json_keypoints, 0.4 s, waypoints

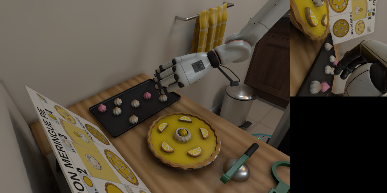R 489 -506 939, 8 -74 -66, 98 -6 18, 47, tips 21 32 176, 30 101 178, 6 101 178, -18 102 173, -40 104 155. Camera 991 -121 1370, -56 -57 -60, -68 73 -6
{"arm": {"points": [479.3, -416.4, 1018.6, 455.9, -503.8, 932.8, 522.0, -507.7, 945.3], "thumb": [21.4, 32.1, 176.5], "index": [29.9, 100.8, 178.0], "middle": [5.6, 100.8, 177.9], "ring": [-17.6, 101.7, 172.8], "little": [-39.6, 104.3, 154.8]}}

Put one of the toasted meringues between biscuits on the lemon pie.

{"arm": {"points": [490.7, -432.3, 1007.9, 453.4, -515.4, 922.9, 518.0, -529.7, 935.2], "thumb": [21.7, 32.1, 176.4], "middle": [5.7, 101.0, 177.9], "little": [-39.5, 104.5, 154.8]}}
